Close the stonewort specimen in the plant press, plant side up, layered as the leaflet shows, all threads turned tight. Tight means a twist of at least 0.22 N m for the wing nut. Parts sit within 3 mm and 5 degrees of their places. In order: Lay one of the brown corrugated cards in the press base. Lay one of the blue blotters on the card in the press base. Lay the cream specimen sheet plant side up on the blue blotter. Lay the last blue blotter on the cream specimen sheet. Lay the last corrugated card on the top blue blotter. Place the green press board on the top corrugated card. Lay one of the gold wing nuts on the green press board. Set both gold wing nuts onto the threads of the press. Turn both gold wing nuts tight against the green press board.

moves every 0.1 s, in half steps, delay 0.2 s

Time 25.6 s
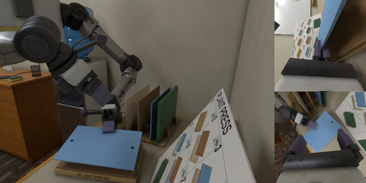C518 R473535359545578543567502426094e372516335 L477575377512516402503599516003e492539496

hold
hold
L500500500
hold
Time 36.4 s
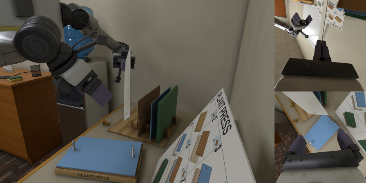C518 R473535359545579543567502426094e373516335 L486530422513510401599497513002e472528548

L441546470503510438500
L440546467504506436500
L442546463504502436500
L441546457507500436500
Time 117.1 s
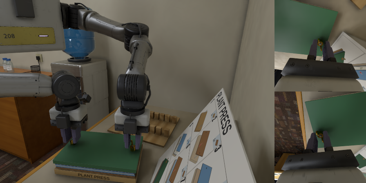C518 R448577370500600500595500468020e374518337 L497577363500600500593500464020e499500438

R499502501500626500500 L501500501500626500500
R500502503500626500500 L500500500501626499500e498498496
R501500501500624500500 L501500499501624499500
R501500501500624500500 L501500499501626501500
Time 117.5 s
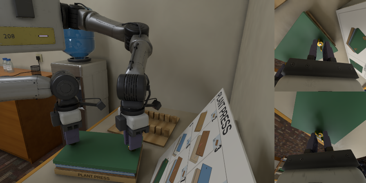C518 R448577370500600500534500406020e372525340 L497577363500600500530500405020e499499438

R501500499500626500500e491542527 L501500499501626501500e500494497
R501500499500626500500 L501498499500626500500
R501500499500624500500 L501498499500626500500
R501498499497608500500 L500498500500608500500
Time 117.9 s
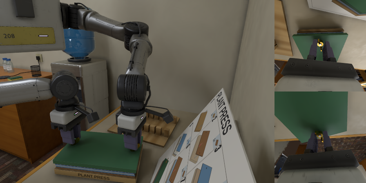C518 R448577370500600501448500415020e370533346 L498577363500600500444500417020e499498438

R500492497497526500500 L500492500500526500500e503490500
R500484500500436500500 L500484500500436500500e504486501
R501484499500384500500 L500484497500386500500e503490500
R501492499500374500500 L499492499500374500500e501498501
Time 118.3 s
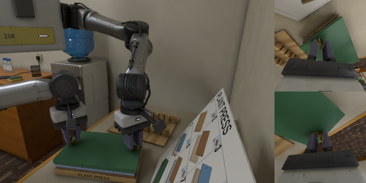C518 R448576370500600500430500428020e370534347 L498576363500600500427500432020e500497438

R499498501500374500500 L499498501499374499500e501502501
R499500501501376501500 L500500500499374499500
R500500500501376501500 L500500500500374500500e499502501
R500500497500374500500 L503500500500374500500
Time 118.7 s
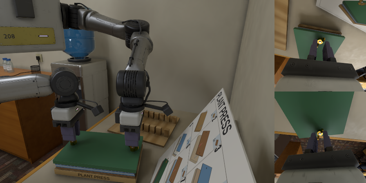C518 R448575370500600500512500401020e372526341 L497574363500600500508500400020e500497438

R500500500500374500500 L500500500499376499500
R500500500500376500500e509472487 L499502501499374499500e501502501
R500498500500376500500 L499500501500374500500
R500498500500374500500 L501498499500374500500
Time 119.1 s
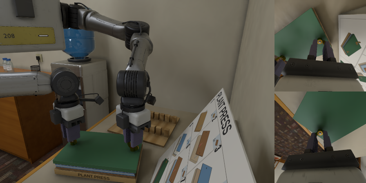C518 R448575370500600500585500448020e374519337 L497575363500600500583500444020e500498438

R500500500500374500500 L501500499499376499500e500500503
R500502500501376501500 L500502500499376499500
R500504500501376501500 L500504500499374499500
R500508500500382500500 L500510500499382501500e497510500
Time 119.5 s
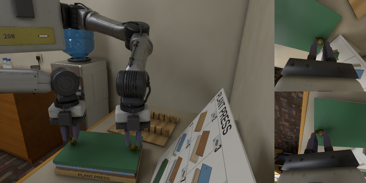C518 R448575370500600500594500534020e376512335 L497575363500600500596500529020e500498438

R500508500500424500500 L500508500499424501500
R500504500500470500500 L499504501500470500500
hold
hold
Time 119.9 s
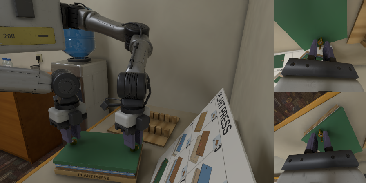C518 R448576370500600500561500579020e377509334 L497576363500600500565500576020e499500439

R500504500500550500500 L500504500500550500500
R500510500500600500500 L500510500500600500500
R500508500500624500500 L500510500501624501500e497498497
R499504501500626500500 L500504500501626501500e498494496
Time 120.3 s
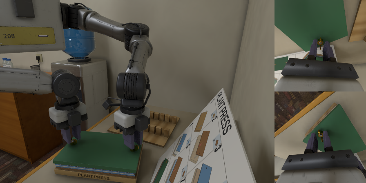C518 R448577370500600500584500554020e377511335 L497577363500600500586500551020e499500439

R499500499500626500500 L501500499500626500500
R499500499500626500500e488538513 L500500500500626500500
R500500500500626500500 L500500500500626500500
R500502500500624500500 L500500500500624500500e501490499
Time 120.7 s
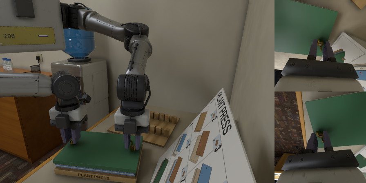C518 R448577370500600500595500468020e374518337 L497577363500600500593500464020e499500438

R500502500500624500500 L500500500500624500500
R499502501500624500500 L501498499501626499500
R500500500500626500500 L503498500501626499500
R501500501500626500500 L503498500500626500500e501494499
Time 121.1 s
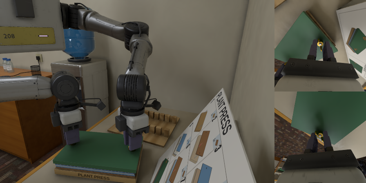C518 R448577370500600500535500406020e372526341 L497577363500600500530500405020e499499438

R503500500500626500500 L501500499501626501500
R501500499500626500500e491542530 L501500499503626500500
R501500499500624500500 L499500499500624500500
R500498500500608500500 L499498499500608500500
